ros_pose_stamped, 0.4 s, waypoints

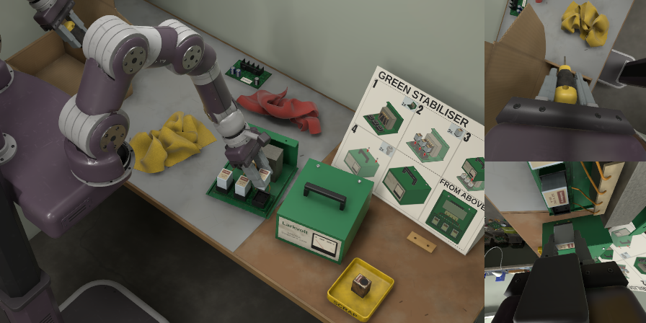R 417 -323 936, 11 -48 -87, 98 22 0, 34. L 378 255 1099, 29 -41 -87, -95 -23 -21, 33. Base. Camera -496 -1006 2313, 51 41 -76, 63 -78 0
right_pose: {position: {x: 0.4168, y: -0.3234, z: 0.9364}, orientation: {x: 0.604, y: 0.755, z: -0.158, w: 0.202}}
right_gripper: {position: 0.0341}
left_pose: {position: {x: 0.3781, y: 0.2548, z: 1.0991}, orientation: {x: 0.742, y: -0.619, z: 0.250, w: 0.067}}
left_gripper: {position: 0.0330}
base: {forward: 0.0000, left: 0.0000, turn_left: 0.000}

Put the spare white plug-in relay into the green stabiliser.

right_pose: {position: {x: 0.4157, y: -0.3222, z: 0.9281}, orientation: {x: 0.606, y: 0.752, z: -0.159, w: 0.206}}
right_gripper: {position: 0.0244}
left_pose: {position: {x: 0.3774, y: 0.2552, z: 1.0994}, orientation: {x: 0.741, y: -0.619, z: 0.251, w: 0.068}}
left_gripper: {position: 0.0000}
